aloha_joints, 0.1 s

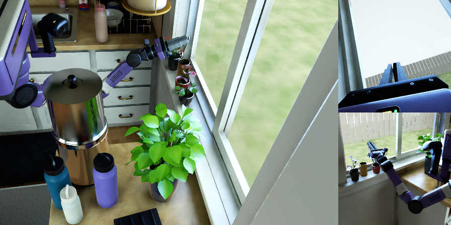R joints -42 45 24 95 127 22 -152, 1037 223 277, 91 -6 41, -2 -100 -10, 15. Torso joints 397. Camera 659 -981 982, 20 70 -69, 98 -19 9
[-0.739, 0.783, 0.417, 1.651, 2.223, 0.389, -2.645, 0.14, 0.397]

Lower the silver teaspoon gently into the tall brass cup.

[-0.719, 0.737, 0.423, 1.590, 2.144, 0.162, -2.547, 0.07, 0.397]
